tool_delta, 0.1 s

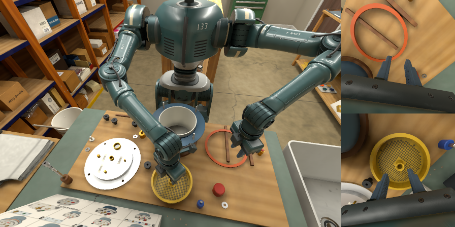R -10 589 228, 0 100 0, 64 0 -77, 44. L 249 543 306, 2 100 5, 27 4 -96, 31. Base. Camera 676, -1 74 68, 100 1 0

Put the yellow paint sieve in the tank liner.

R506506506499500500500 L523513539500501494500 B500500500
